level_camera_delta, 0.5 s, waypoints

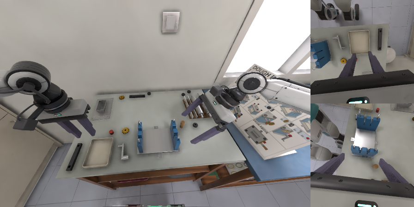R 151 400 248, -50 86 -4, -8 0 100, 128. L -285 388 208, 0 100 0, -99 0 -17, 44. Base. Head 0 46. Camera 536, 0 72 70, 100 0 0

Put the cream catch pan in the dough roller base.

R621464476504500446432 L513582473501509500580 E499500
